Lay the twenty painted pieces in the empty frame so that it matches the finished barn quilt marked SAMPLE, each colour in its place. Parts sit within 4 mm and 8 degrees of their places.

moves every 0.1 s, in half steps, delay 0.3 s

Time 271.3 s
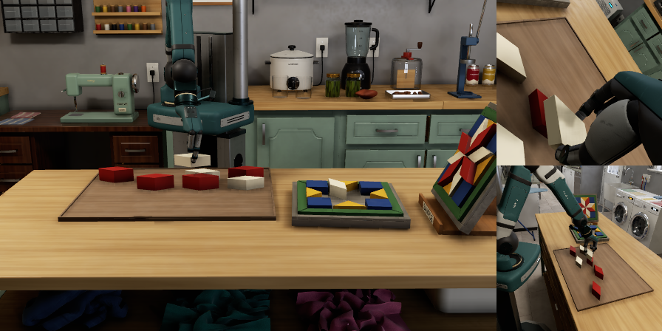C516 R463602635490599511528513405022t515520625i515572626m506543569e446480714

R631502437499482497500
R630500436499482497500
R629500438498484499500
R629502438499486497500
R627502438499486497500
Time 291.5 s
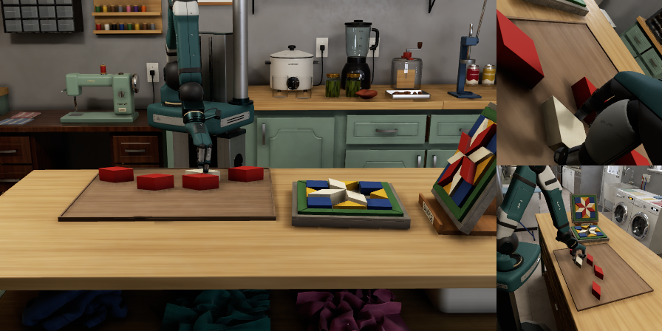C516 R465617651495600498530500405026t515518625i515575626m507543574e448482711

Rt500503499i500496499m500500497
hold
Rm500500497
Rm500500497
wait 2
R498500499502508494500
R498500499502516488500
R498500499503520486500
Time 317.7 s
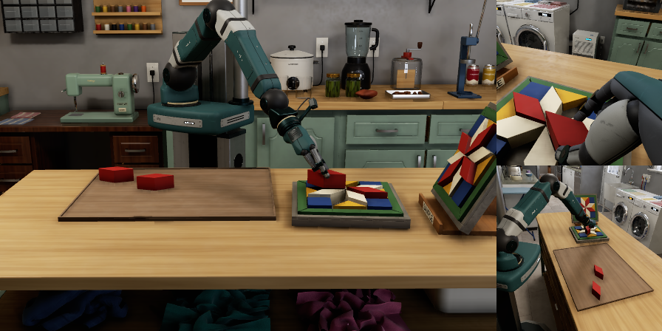C516 R548605602560580495492500400022t515520625i515571625m507543569e478509690

R497518501
hold
R500502500
hold
hold
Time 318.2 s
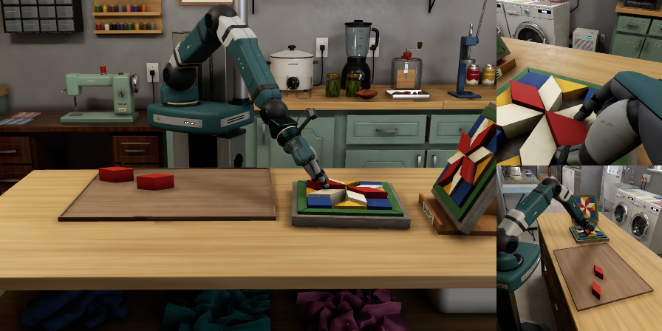C516 R548611602560580495492500400022t515520625i515571625m507543569e479512688

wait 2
Rt500502500i501498500
R500502500500500500500t500499500i499500500
Rt500498500i500502500
R500498500t500496500i500505500
R499494502t500494500i500508500m500500501
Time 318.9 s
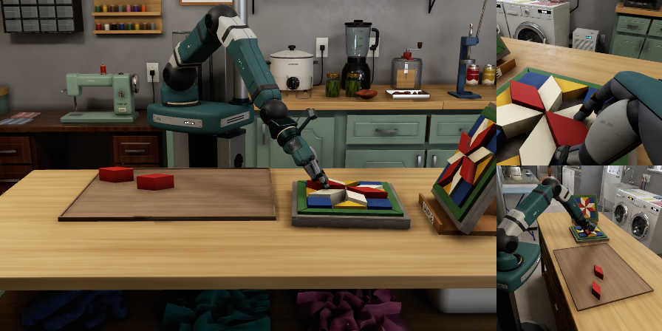C516 R548611602560580495492500400023t515519625i515572625m507543569e479512688

R500486500t500496500i500507500m500500503
R500478500i500504500m500500504
R500476500i500501500
R500480500
R500484500m499500501
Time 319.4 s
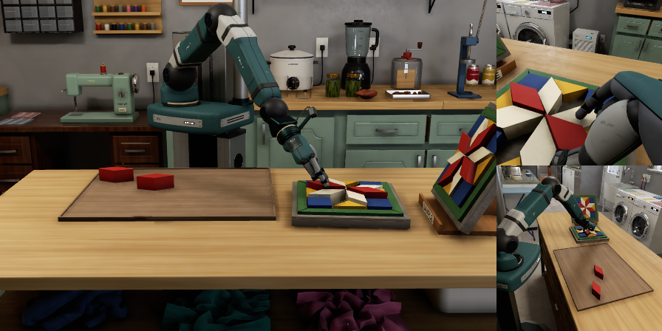C516 R548608602560580495492499400032t515514625i515579625m507543572e479511689

R500490500t500501500
hold
hold
R483500506499500502500
R458498515498500506500
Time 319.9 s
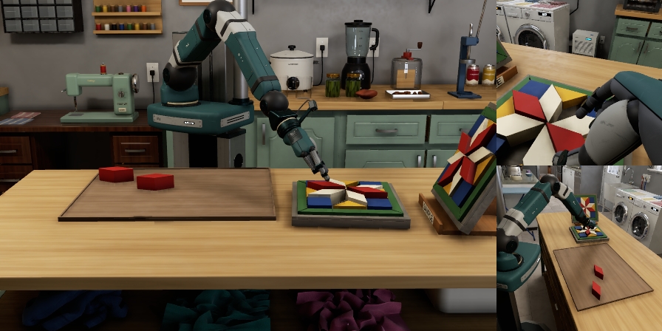C516 R548605602560580495492500400032t515514625i515579625m506543574e478509690

R425498524498500510500
R398498533500502513500
R379498539499502515500
R372498541500502517500
R372498541502504518500
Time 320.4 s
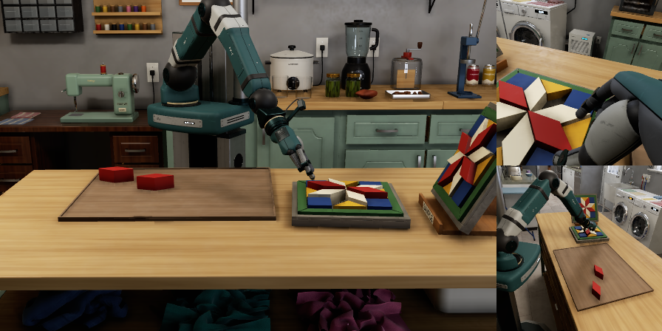C516 R536605606555583494492498400032t515514625i515579625m506543574e474504692

R372498541502504518500
R370500542502504518500
R368500541502506518500
R369500539505508517500
R369500539505510517500
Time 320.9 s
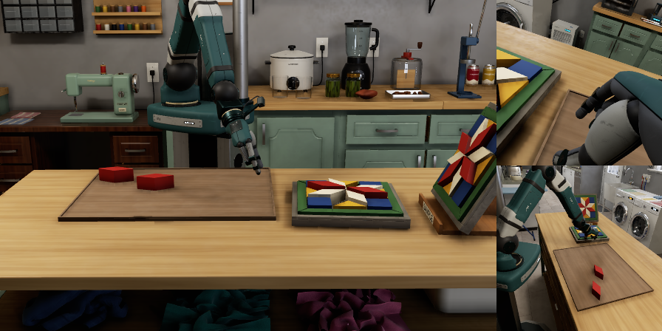C516 R498604618541591492488496401032t515514625i515579625m506543574e458489701

R367500539505510517500
R367500539505512517500
R367500539507514515500
R367500539508514514500
R376504536508514514500
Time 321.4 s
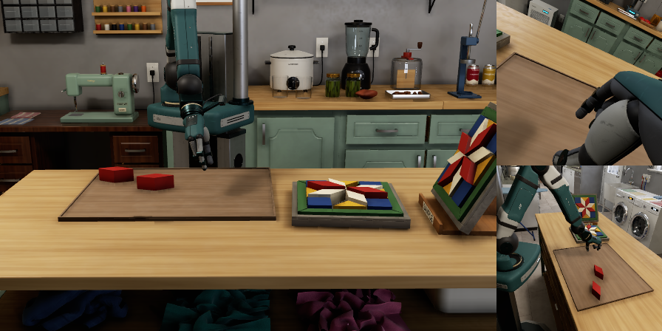C516 R463604628527596491480496402032t515514625i515579625m506543574e445482710

R388506532507512511500
R417506523505510508500
R446506514504506506500
R470504506
hold
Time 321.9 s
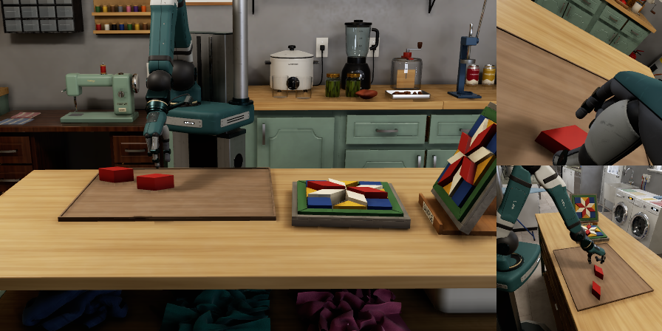C516 R436605637517598494469499405032t515514625i515579625m506543574e437480715

hold
R496500501
hold
hold
R503510491
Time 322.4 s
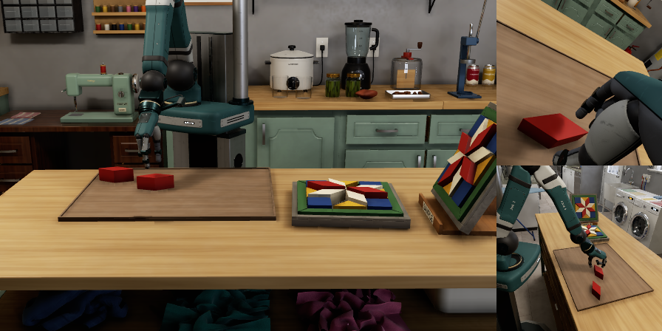C516 R431606638514599495468500405032t515514625i515579625m506543574e435480715

R508520479500498500500
R509530476
R508534479500498500500
R506528489500498500500
R504518495
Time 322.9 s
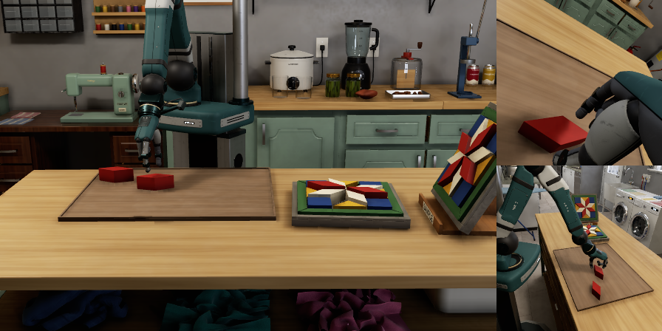C516 R432610634515599495469500405032t515514625i515579625m506543574e435482710

R501508498
hold
R499500502
hold
hold
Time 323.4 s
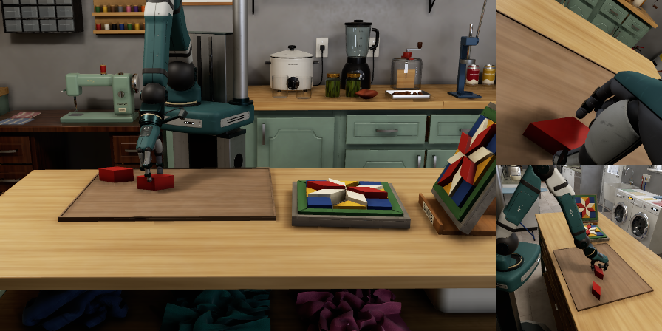C516 R433614633515599495470500405032t515514625i515579625m506543574e435485705

hold
Rt500505500i500495500
hold
Rt500505500i500495500
Rt500504500i500495500
Rt500504500i500495500
Rt500504500i500495500
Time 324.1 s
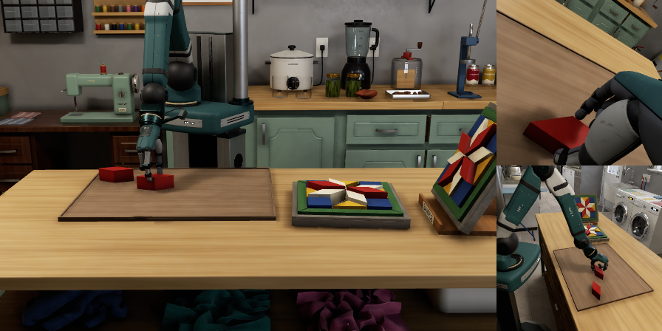C516 R433614633515599495470500405027t515517625i515576625m506543574e435485705

Rt500502500i500498500
Rt500503499i500497499m500501498
Rt500505499i500495499m501500497
hold
Rm500500498
R500500500
hold
R500500500501494504500
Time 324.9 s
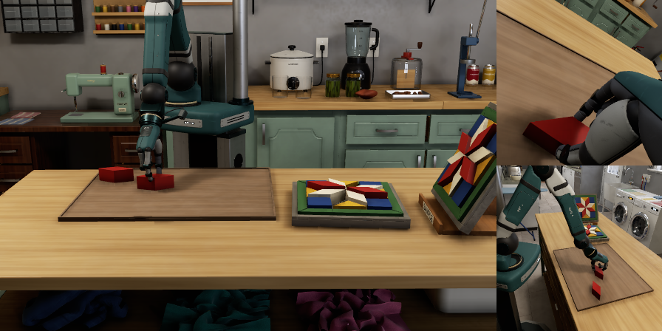C516 R433614633515599495470500405022t515521625i515572625m507543571e435485705

R503500499502484511500
R504500499503470520500
R507500498505452534500
R507500498503444539500
R508500501499446538500
R508500503498460529500
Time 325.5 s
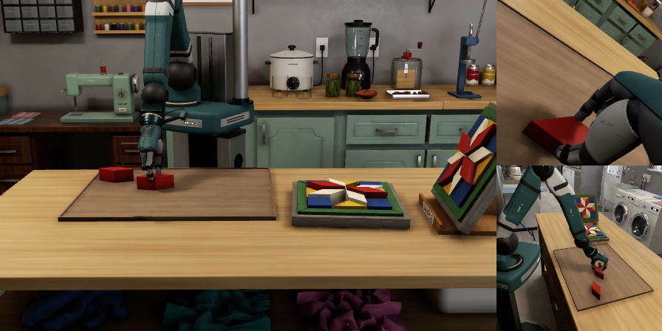C516 R433614633506600498482499402022t515521625i515572625m506544570e435485705

R504500501499478515500
R500498500501496503500
R498494499500508494500
R498484499500516487500
R498472499502522484500
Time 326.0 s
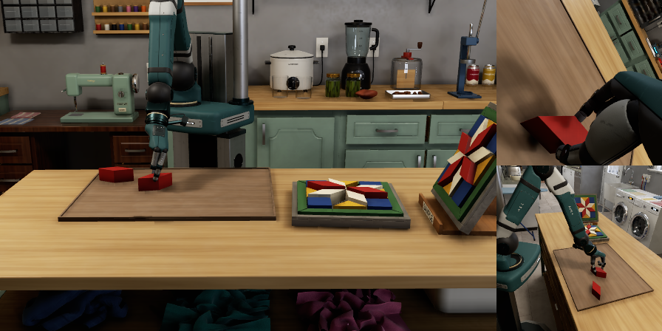C516 R433614633479598495522500402022t515521625i515572625m506544570e437485705

R506458496503518486500
R521444490503506492500
R548440479501492498500
R582450468500482500500
R607468456500476500500
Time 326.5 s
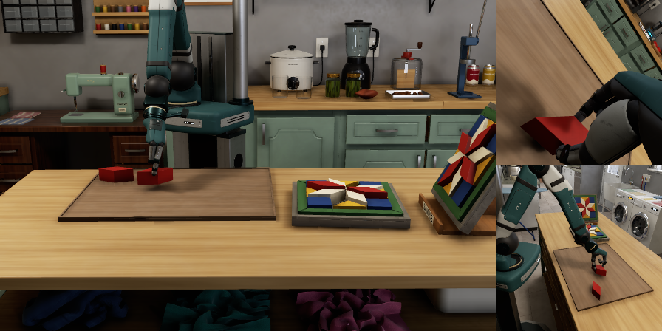C516 R435607632489599499509500400022t515521625i515572625m506544570e438481712

R622486451500474500500
R629496449500472500500
R634500449500474500500
R636500449498476499500
R636500449498478499500
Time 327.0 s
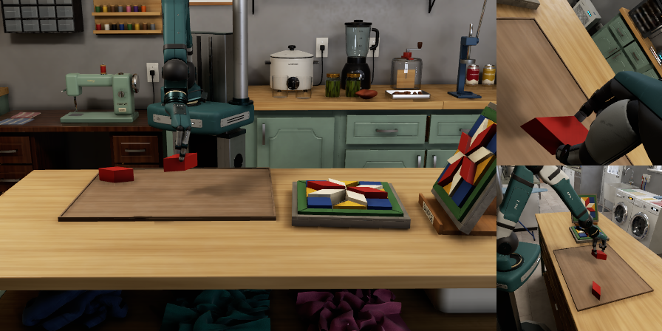C516 R459598622490599498528500404022t515521625i515572625m506544570e446482710

R636500449498478499500
R634502449498480499500
R636502449499482497500
R633502450499482497500
R633500450498484499500
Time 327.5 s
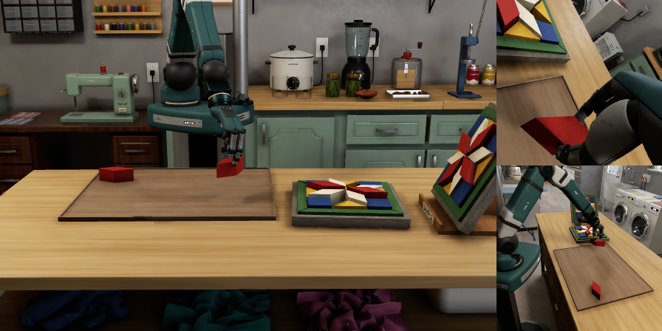C516 R490597609490599496546501411022t515521625i515572625m506544570e456489701

R633500450498484499500
R629502449498486499500
R627502450498488499500
R614506454499490497500
R597510463498492499500
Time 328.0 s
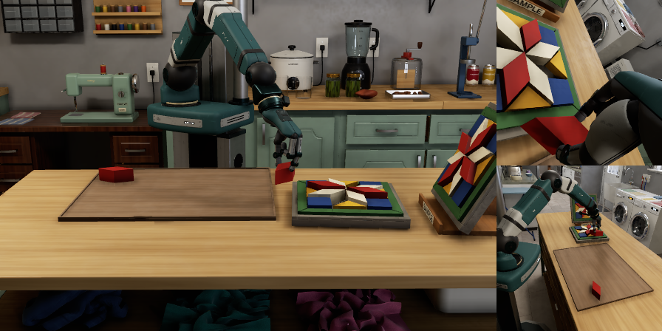C516 R526597595491599494560501420022t515521625i515572625m506544570e472506689

R566514475498494499500
R536516488
R515512495
hold
R502502501498500499500
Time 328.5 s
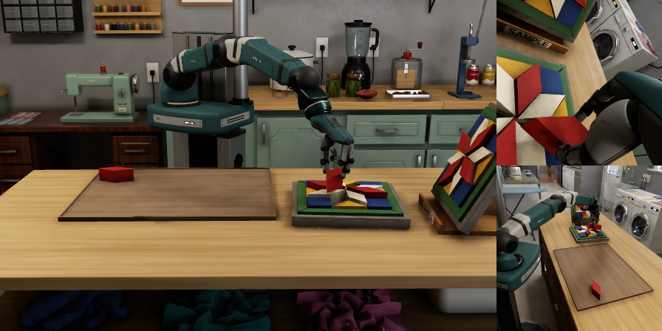C516 R554600585491599494567501426022t515521625i515572625m506544570e486539679

hold
hold
R500500500498500499500
R500500500496498499500
R500504500
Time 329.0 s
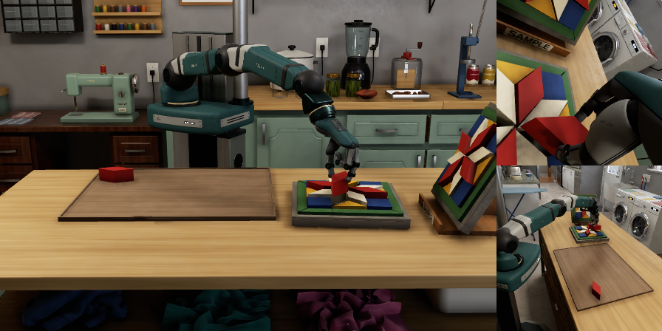C516 R555601584492599493567500426022t515521625i515572625m506544570e487540679

R500510500
R500518500
R498522499
R498528499
R500532500
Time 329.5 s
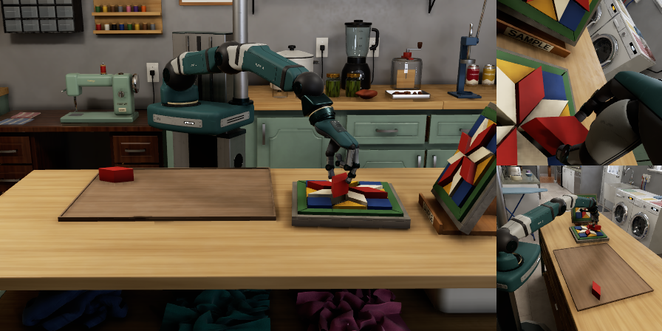C516 R555602584493599491568499427022t515521625i515572625m506544570e487539680

R500526500
R500518500
hold
hold
R500504500t500503500i501496500m500500499
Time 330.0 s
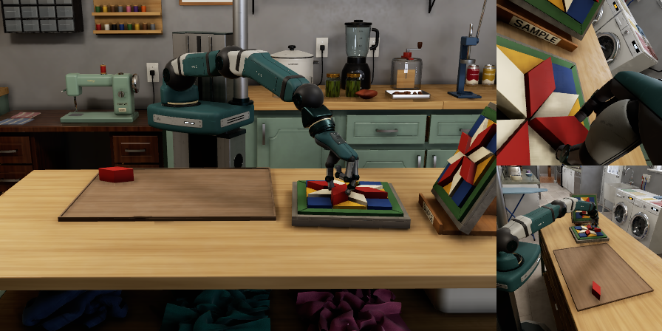C516 R555610584493599491568499427022t515521625i515572625m506544570e487543679

Rt500501500i500499500
Rt500499500i500501500m500500501
R500500500t500497500i500503500m500500501
R499494502t500494500i500505500
R497488501t500492500i500506500m500500502
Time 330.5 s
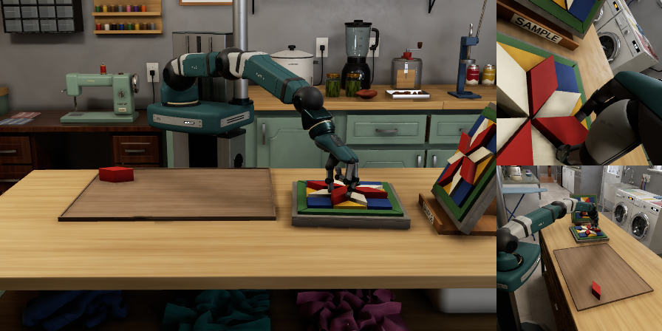C516 R555610584493599491568499427023t515521625i515573626m506544570e487543679

R500480500t500495500i500504500m500500503
R500476500
R500478500m500500502
R500482500
hold
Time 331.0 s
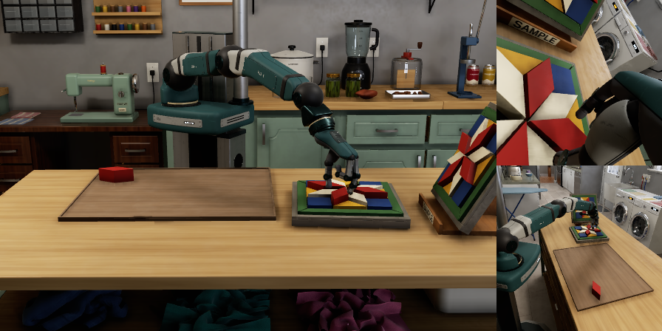C516 R555607584493599491568499427032t514514625i515579626m506543573e487541679

hold
hold
R480500508500502500500
R459500519500504500500
R428496533501508498500
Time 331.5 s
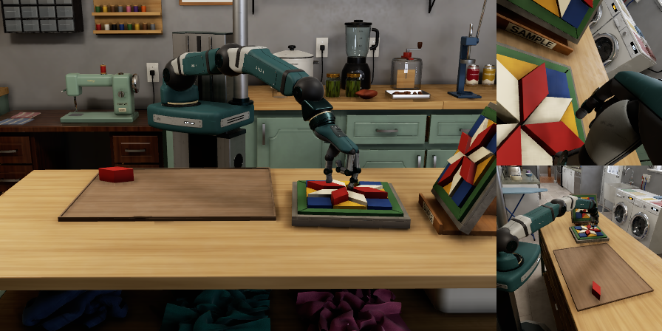C516 R555605584493599491568499427033t514514625i515579626m506543574e487540679

R404498546503512499500
R388498555503516497500
R377500557503518497500
R372500560504518499500
R372500560504518499500
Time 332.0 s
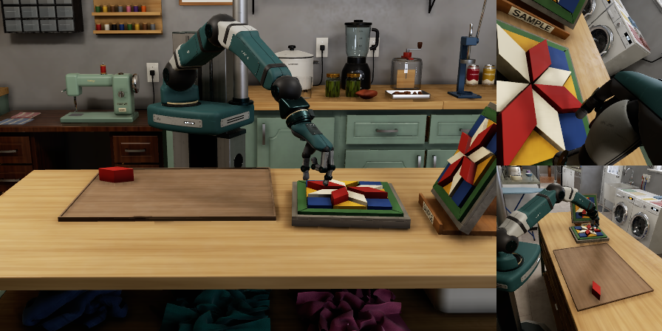C516 R538605592494599492562498422033t514514625i515579626m506543574e480519684

R371500557504520499500
R369502557505522498500
R369502557503524497500
R368500558503524497500
R368500558504526499500
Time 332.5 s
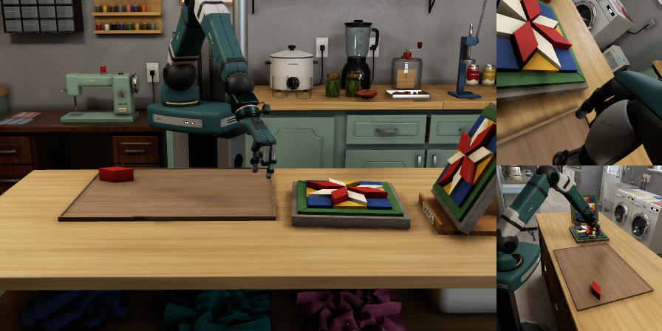C516 R501604610496600495545498411033t514514625i515579626m506543574e461494697

R369500557505528498500
R369502557503530497500
R366502558503532499500
R366500558503532499500
R364500557503536499500
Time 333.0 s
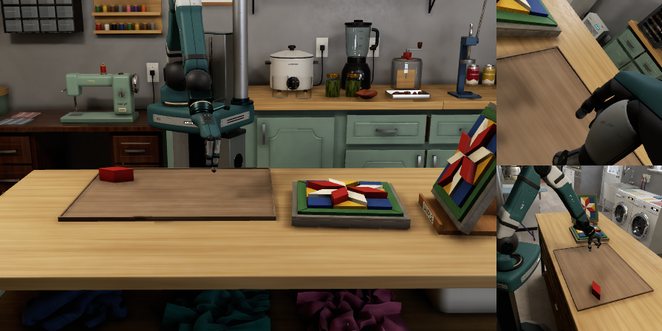C516 R467604626499600498521498402033t514514625i515579626m506543574e447483708

R364500557501538498500
R364500559501540498500
R364502559503540499500
R364502559503542499500
R371504555501540498500
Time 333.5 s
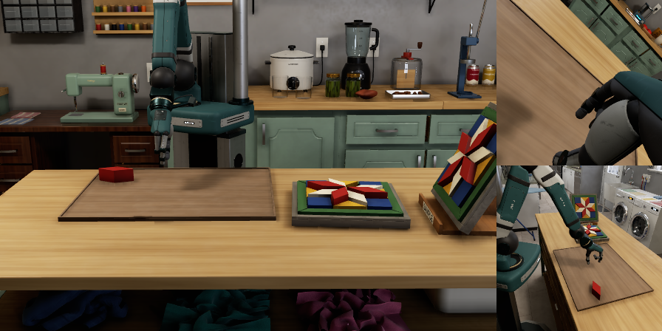C516 R433604641501600498488498401033t514514625i515579626m506543574e437478719

R382506551501538498500
R407506540501530498500
R435506527502518501500
R463504514502510501500
R483502506
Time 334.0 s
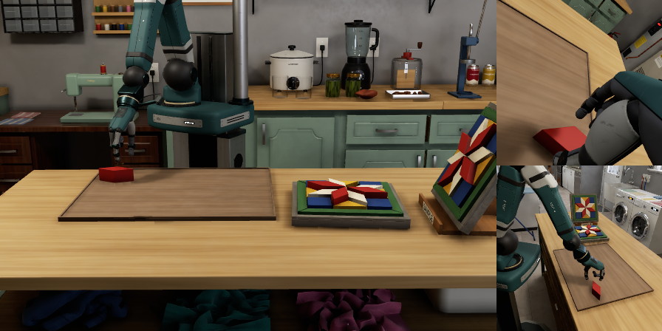C516 R406605654504600498457500410033t514514625i515579626m506543574e430477724

hold
hold
hold
R498500499
R499504496499498502500
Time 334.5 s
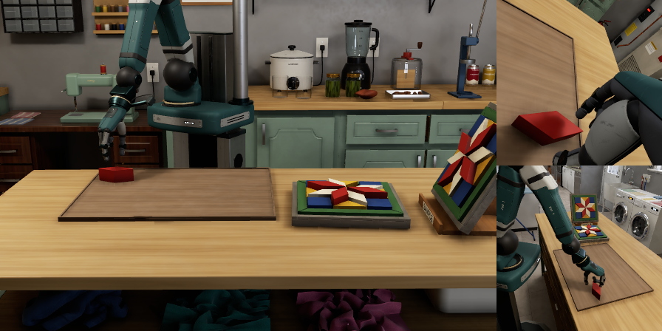C516 R400606657504600498451500413033t514514625i515579626m506543574e428477724

R505512487499496502500
R508522477500496500500
R509532476500496500500
R509534482500496500500
R506526489
R501514496
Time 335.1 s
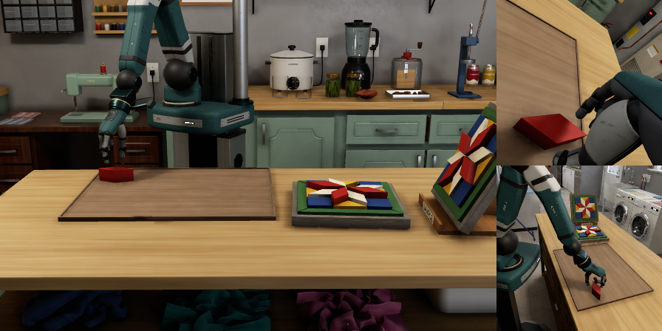C516 R400609653503600498454500411033t514514625i515579626m506543574e426480718

R500506500
hold
hold
hold
hold
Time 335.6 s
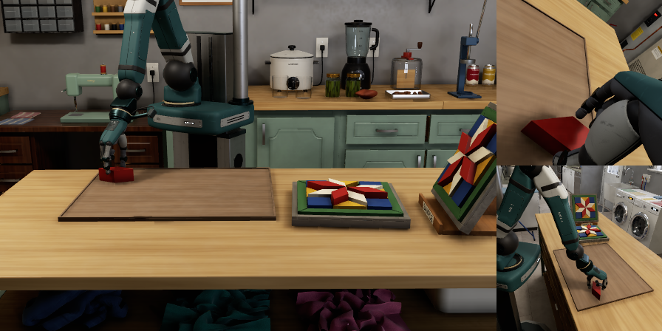C516 R401614651503600498455500411033t514514625i515579626m506543574e424482713

Rt500505500i500495500
hold
Rt500505500i500494500
Rt500505500i500494500
Ri500494500
Rt500504500i500494500
Rt500502499i500497499
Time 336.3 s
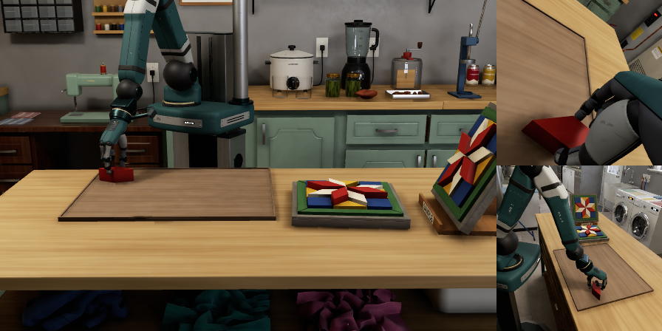C516 R401614651503600498455500411026t515518625i515575626m506543574e424482713

Rt501503499i501496499m500500498
Rm500500497
Rt501505499m500500497
Ri500496499m500500497
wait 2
R500488500
